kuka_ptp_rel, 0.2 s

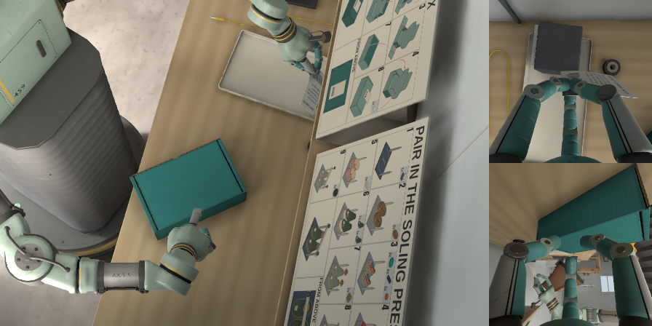R joints 83 22 -89 57 -82 92 11, 583 -47 130, -23 60 -77, -94 6 33, 31, tips 0 -24 147, 20 12 147, -20 12 147. L joints 111 62 -122 98 -132 65 -12, 608 445 176, 55 16 -82, 66 -68 31, 0, tips 0 6 147, 6 -4 146, -8 -5 147. Torso joints 337. Base. Camera 842 -336 1593, -16 31 -94, 84 54 4

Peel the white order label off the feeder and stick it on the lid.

R: PTP_REL {A1 0.01, A2 0.02, A3 0.01, A4 0.08, A5 -0.01, A6 -0.04, A7 0.08}
R: GRIP(31.6)
L: PTP_REL {A1 0.35, A2 -5.22, A3 1.29, A4 2.55, A5 2.81, A6 7.93, A7 5.27}
L: SET_middle({middle_x 0.5, middle_y 1.0, middle_z -0.5})
